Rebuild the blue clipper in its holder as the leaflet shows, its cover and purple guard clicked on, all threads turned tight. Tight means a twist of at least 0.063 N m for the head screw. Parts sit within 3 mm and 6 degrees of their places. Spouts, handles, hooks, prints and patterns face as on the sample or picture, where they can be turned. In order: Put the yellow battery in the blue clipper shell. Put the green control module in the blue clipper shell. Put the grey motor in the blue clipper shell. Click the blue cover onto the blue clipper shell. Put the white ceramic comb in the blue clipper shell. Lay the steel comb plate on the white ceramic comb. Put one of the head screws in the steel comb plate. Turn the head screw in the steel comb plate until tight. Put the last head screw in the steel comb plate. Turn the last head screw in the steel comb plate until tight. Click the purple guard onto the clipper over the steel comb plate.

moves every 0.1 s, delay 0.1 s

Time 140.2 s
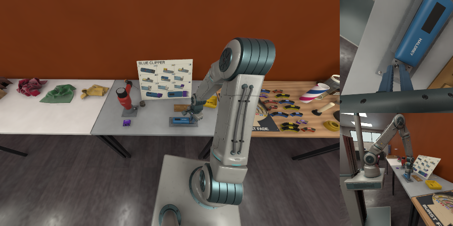C554 R539674358500600500438500579012e547538319

R501500498500548500500
R501500496500563500500
R500500496500565500500
R500500496500565500500
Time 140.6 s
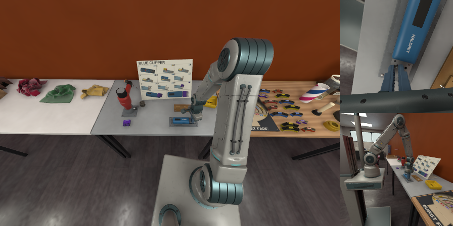C554 R539674357500600500475500597007e544537318

R499500496500564500500
R498500497500564500500
R500500500500495500510
R501500502500470500505
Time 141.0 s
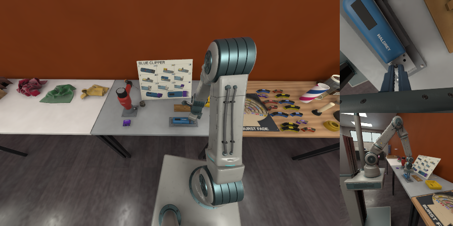C554 R539674356500600500559500581007e534537318

hold
hold
hold
R501500501500480500500
